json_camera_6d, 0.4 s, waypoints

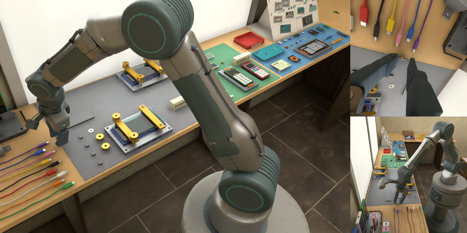R -375 55 966, -22 58 78, -63 -70 34, 26. Base. Camera 760, 6 -73 -68
{"arm": {"position": [-0.375, 0.055, 0.966], "rotation": [-0.747, 0.414, -0.519, -0.626, -0.701, 0.342], "gripper": 0.026}, "base": [0.000, 0.000, 0.000]}

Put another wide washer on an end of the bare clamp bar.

{"arm": {"position": [-0.375, 0.055, 0.966], "rotation": [-0.785, 0.386, -0.485, -0.582, -0.729, 0.360], "gripper": 0.026}, "base": [0.000, 0.000, 0.001]}
